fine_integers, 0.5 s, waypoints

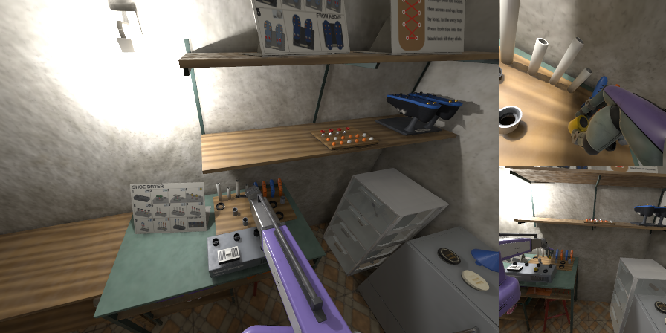R 766 184 91, 0 0 -100, 100 -8 0, 20, tips 15 28 122, 24 62 123, 6 64 123, -8 29 64, -17 31 56. Base. Camera 43 175 922, 80 2 -60, 3 -100 0
76640,18353,9077,23042,21325,61,2011,1492,2794,12161,2354,6245,12283,639,6365,12277,-805,2881,6403,-1695,3083,5635,0,0,0

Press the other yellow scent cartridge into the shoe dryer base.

70676,15674,10990,18649,25362,-2,551,1790,4806,11457,2155,5347,12083,633,5373,11886,-859,2920,6266,-1653,3087,5751,-4,13,0
